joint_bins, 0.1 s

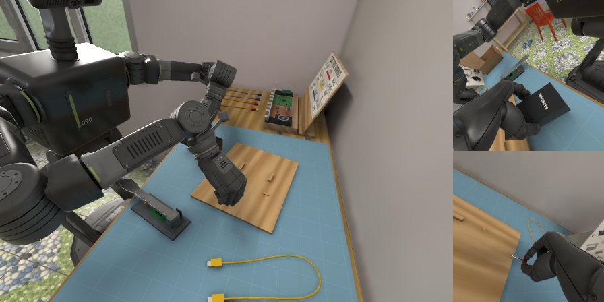R joints 96 22 -79 91 -130 91 -104, 604 -63 77, 1 0 -100, 98 -19 1, 1, tips 15 35 124, 16 57 126, 6 45 63, -10 42 56, -22 41 51. L joints 84 52 -63 114 111 -78 -39, 405 135 82, 0 0 -100, 16 99 0, 51, tips 15 -11 125, 24 -78 126, 6 -78 126, -10 -43 56, -22 -42 51. Torso joints 185. Base. Camera 725 -391 495, -30 73 -61, 91 42 5

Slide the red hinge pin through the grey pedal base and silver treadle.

127 145 130 148 130 131 131 0 128 128 128 128 128 128 128 128 128 128 128 128 128 128 128 128 128 128 128 128 128 128 98 128 128 128 128 128 128 128 128 128 128 128 128 128 128 128 128 128 128 128
